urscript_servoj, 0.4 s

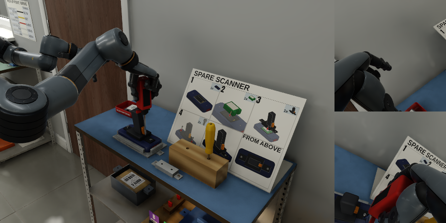R joints 46 54 -49 112 42 -72 52, 617 -131 222, -1 1 -100, 99 17 -1, 36, tips 16 18 123, 26 71 125, 6 70 124, -14 43 56. L joints 15 52 -45 131 -16 -71 85, 546 146 234, 50 -9 -86, -86 -20 -47, 71, tips 17 13 122, 29 -105 124, 6 -43 75, -13 -40 67. Torso joints 716. Base. Camera 347 -958 610, 35 82 -46, 92 -39 0
servoj([0.8029, 0.9381, -0.8525, 1.9502, 0.7387, -1.2594, 0.9163]) # right
rq_move(161) # right
set_thumb([0.016, 0.018, 0.123]) # right
set_index([0.026, 0.071, 0.125]) # right
set_middle([0.006, 0.070, 0.124]) # right
set_ring([-0.014, 0.043, 0.056]) # right
servoj([0.2592, 0.9159, -0.7851, 2.2919, -0.2743, -1.2322, 1.4892]) # left
rq_move(67) # left
set_thumb([0.017, 0.013, 0.122]) # left
set_index([0.029, -0.105, 0.124]) # left
set_middle([0.006, -0.043, 0.075]) # left
set_ring([-0.013, -0.040, 0.067]) # left
set_torso([0.716])
set_base([0.000, 0.000, 0.0000])

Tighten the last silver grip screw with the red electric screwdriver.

servoj([0.8020, 0.8945, -0.8899, 2.0887, 0.6289, -1.4494, 1.1973]) # right
rq_move(201) # right
set_thumb([0.019, 0.054, 0.112]) # right
set_index([0.024, 0.051, 0.119]) # right
set_middle([0.006, 0.053, 0.117]) # right
servoj([0.2578, 0.9174, -0.7838, 2.2924, -0.2741, -1.2307, 1.4899]) # left
set_index([0.029, -0.105, 0.125]) # left
set_base([0.000, 0.000, 0.0001])
